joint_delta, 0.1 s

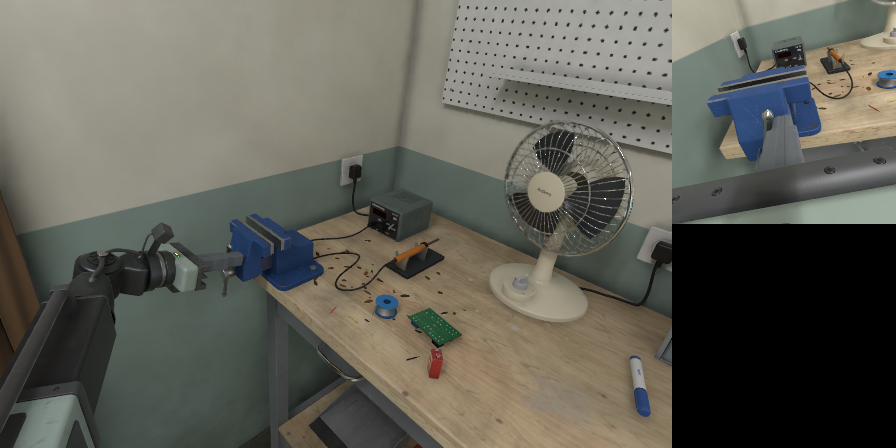R joints -64 137 -72 -60 81, 583 612 94, 96 8 -27, 8 -100 0, 0. Torso joints 544. Camera 255 -33 550, 61 65 -46, 75 -66 6

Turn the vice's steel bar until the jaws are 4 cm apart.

R492521496569482500
